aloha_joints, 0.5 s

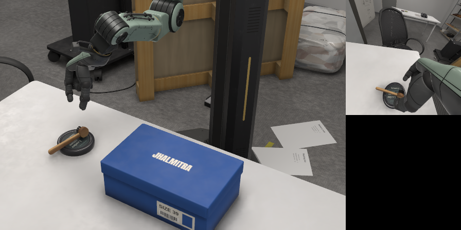R joints -52 19 95 -32 -109 115, 503 356 160, 22 31 -92, 39 -90 -21, 38, tips 19 17 149, 19 96 150, 8 53 89, -13 48 80. Torso joints 689. Camera 523 1630 1000, -19 -79 -58, -97 23 0
[-0.901, 0.327, 1.652, -0.557, -1.894, 1.999, 0.33, 0.019, 0.017, 0.149, 0.019, 0.096, 0.150, 0.008, 0.053, 0.089, -0.013, 0.048, 0.080, 0.689]

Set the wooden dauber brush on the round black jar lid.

done
